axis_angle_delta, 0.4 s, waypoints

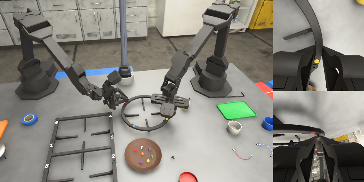R 213 15 49, -32 77 -55, -94 -32 10, 8. L 308 196 22, 3 1 -100, 28 96 2, 11. Camera 862 51 620, -78 1 -63, 2 100 0

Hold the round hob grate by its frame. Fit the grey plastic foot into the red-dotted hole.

right position: 0.0 0.0 -0.1; rotation: -0.65 0.53 0.55 0.2; gripper: 2.3
left position: 0.0 0.0 0.0; rotation: 0.76 -0.01 -0.65 0.1; gripper: 0.7
